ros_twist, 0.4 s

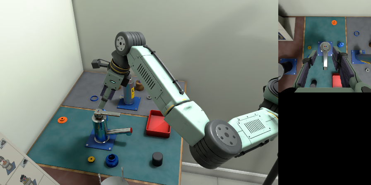R 793 169 1043, 39 9 -92, 23 -97 0, 48. Camera 414 727 1583, 32 -73 -61, -92 -40 0

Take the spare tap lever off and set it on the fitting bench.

twist: {linear: {x: 0.003, y: 0.002, z: -0.009}, angular: {x: 0.00, y: 0.00, z: 0.00}}
gripper: {position: 0.048}
